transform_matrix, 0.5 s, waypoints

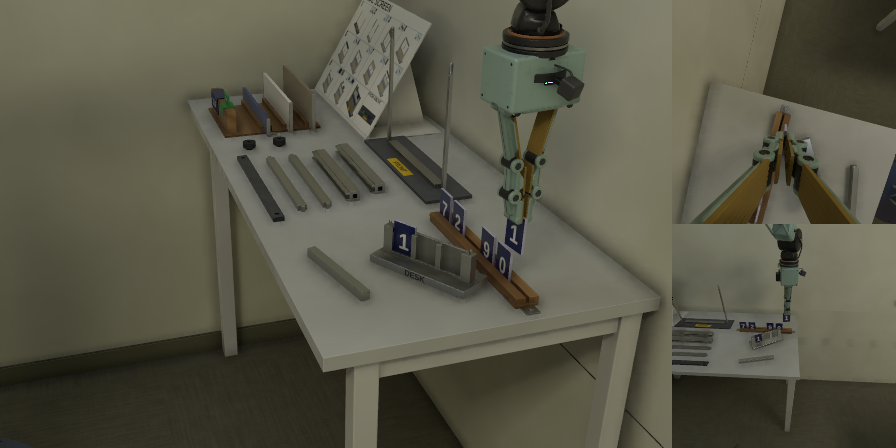R 977 -381 958, 1 0 -100, -99 -11 -1, 3. Camera 360 -1390 1485, 28 86 -44, 95 -31 0
matrix: 0.115 -0.993 0.009 0.977 -0.993 -0.115 -0.001 -0.381 0.002 -0.009 -1.000 0.958; gripper: 0.003

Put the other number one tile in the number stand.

matrix: 0.497 -0.868 0.002 0.888 -0.868 -0.497 -0.002 -0.276 0.003 0.000 -1.000 0.961; gripper: 0.000
